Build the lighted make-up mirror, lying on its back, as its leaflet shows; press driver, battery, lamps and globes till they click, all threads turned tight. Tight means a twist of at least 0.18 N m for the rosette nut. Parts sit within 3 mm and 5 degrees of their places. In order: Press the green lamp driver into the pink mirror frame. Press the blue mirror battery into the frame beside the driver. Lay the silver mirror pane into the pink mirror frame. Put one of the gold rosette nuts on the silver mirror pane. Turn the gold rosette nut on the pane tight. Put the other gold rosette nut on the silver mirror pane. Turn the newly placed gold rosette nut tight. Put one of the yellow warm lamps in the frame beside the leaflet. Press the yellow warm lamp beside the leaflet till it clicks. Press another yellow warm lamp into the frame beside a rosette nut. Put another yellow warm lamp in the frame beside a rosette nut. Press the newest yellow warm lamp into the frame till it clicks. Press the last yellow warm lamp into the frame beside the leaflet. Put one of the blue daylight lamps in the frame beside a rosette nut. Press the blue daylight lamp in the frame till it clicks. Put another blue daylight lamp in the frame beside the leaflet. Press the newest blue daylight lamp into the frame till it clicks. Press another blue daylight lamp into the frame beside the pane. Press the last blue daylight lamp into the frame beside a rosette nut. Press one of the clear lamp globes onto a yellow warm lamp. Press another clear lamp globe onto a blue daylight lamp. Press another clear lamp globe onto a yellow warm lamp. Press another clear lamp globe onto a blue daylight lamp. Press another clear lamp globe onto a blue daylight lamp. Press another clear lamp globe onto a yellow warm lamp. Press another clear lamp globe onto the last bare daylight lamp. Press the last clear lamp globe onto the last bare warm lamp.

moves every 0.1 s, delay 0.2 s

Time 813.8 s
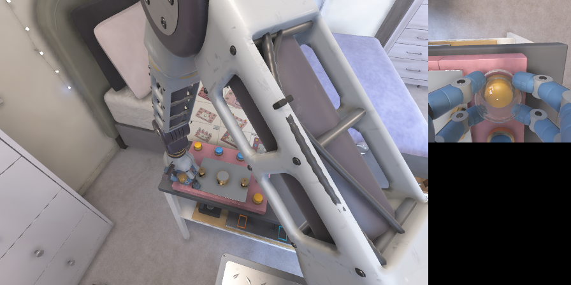C550 R472653337500600500404500527025t520479644i518521645m482520645r482479645e500508302

R500499500t500499500i500500499m500500499r500499500
R500499500t499499500i500500499m500500499
R500496500t499497500i500502499m500502499r500497499
R501486500t499492500i500508500m500509500r500492500
R503475501500499500500t499486501i500513501m500515501r500486501
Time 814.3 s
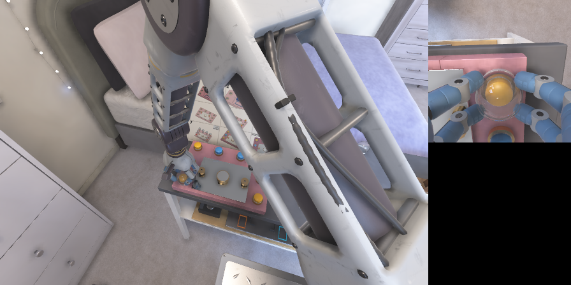C550 R472652337500600500404500528030t520477645i518523645m482522645r482477645e500507302

R512462503500497500500t499489501i500513501m500514501
R523455505500496500500t499494501i500507501m500508501r500493501
R537459507500493500500m500502501
R548471511500489500500
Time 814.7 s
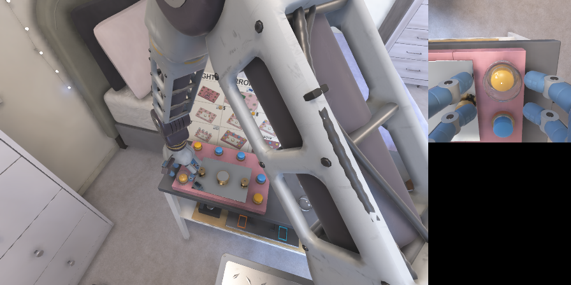C550 R473645337500600500404500526050t519466646i518532646m482533646r482467646e505500298

R556484512500485500500
R560492512500483499500
R561498512500481499500
R560499512500480499500
